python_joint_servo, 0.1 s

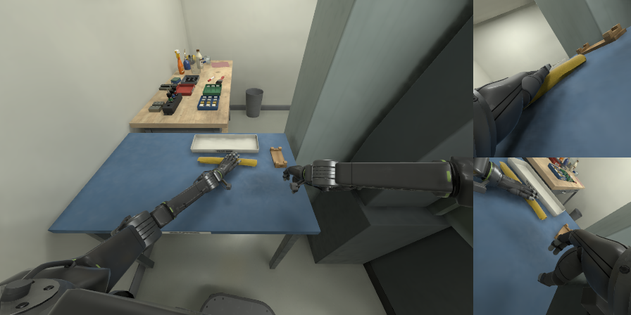R joints 102 43 -126 113 -134 42 -105, 520 -132 107, 0 0 -100, 94 35 0, 47, tips 12 9 104, 20 69 105, 5 70 105, -8 34 55, -18 33 50. L joints 33 22 -47 63 -2 -9 53, 667 115 -21, 48 -29 -83, -83 16 -54, 24, tips 47 -87 63, 22 -119 83, 4 -129 85, -15 -122 82, -34 -104 71. Torso joints 792. Base. Camera 133 12 605, 70 12 -70, 16 -99 0
right.servo_j([1.785, 0.749, -2.200, 1.972, -2.335, 0.734, -1.841])
right.gripper.move(0.047)
right.move_thumb(0.012, 0.009, 0.104)
right.move_index(0.020, 0.069, 0.105)
right.move_middle(0.005, 0.070, 0.105)
right.move_ring(-0.008, 0.034, 0.055)
right.move_little(-0.018, 0.033, 0.050)
left.servo_j([0.582, 0.379, -0.824, 1.098, -0.033, -0.154, 0.918])
left.gripper.move(0.024)
left.move_thumb(0.047, -0.087, 0.063)
left.move_index(0.022, -0.119, 0.083)
left.move_middle(0.004, -0.129, 0.085)
left.move_ring(-0.015, -0.122, 0.082)
left.move_little(-0.034, -0.104, 0.071)
torso.move(0.792)
base.move(0.000, 0.000, 0.000)

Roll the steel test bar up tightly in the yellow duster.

right.servo_j([1.786, 0.748, -2.200, 1.971, -2.332, 0.733, -1.843])
right.move_little(-0.017, 0.033, 0.049)
left.servo_j([0.587, 0.376, -0.835, 1.081, -0.019, -0.145, 0.926])
left.move_index(0.022, -0.121, 0.081)
left.move_ring(-0.015, -0.121, 0.082)
left.move_little(-0.035, -0.101, 0.072)
